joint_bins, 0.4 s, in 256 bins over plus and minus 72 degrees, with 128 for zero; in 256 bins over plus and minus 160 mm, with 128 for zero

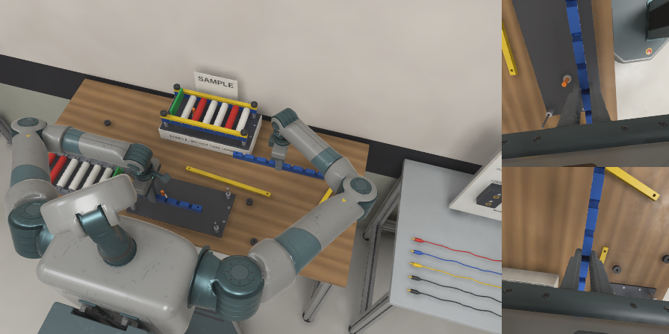R joints 72 36 -85 88 76 -85 -38, 653 -216 936, 0 0 -100, -100 -1 0, 16. L joints 64 44 -91 133 63 -89 0, 406 179 920, 0 0 -100, -100 -1 0, 16. Torso joints 829. Base. Camera -146 -323 2235, 50 13 -86, 28 -96 1

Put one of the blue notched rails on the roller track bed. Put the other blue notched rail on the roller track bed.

128 128 128 128 128 128 128 0 126 114 127 128 126 122 140 0 128 128 128 128
